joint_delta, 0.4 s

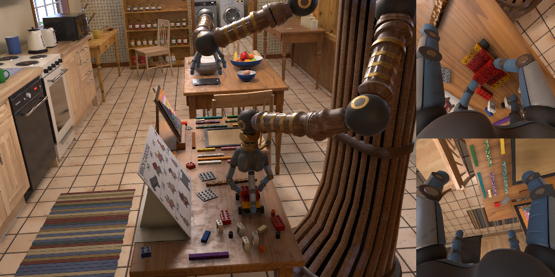R joints 29 66 79 95 -67 -102 -130, 259 -852 1074, 0 0 -100, 98 18 0, 195, tips 0 -110 179, 109 0 179, 0 109 179, -109 0 179. L joints 43 62 -115 107 60 -72 51, 514 65 838, -5 -11 -99, -92 38 1, 57, tips 0 38 178, 128 0 172, 0 -38 177, -121 0 175. Torso joints 482. Base. Camera 1150 1199 1598, -36 -85 -39, -91 41 -4

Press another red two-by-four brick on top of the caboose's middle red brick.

Rt500500500i500500500m500500500r500500500 L499498499496499502498485t500480490i500500500m500529487r500500500 B500500500
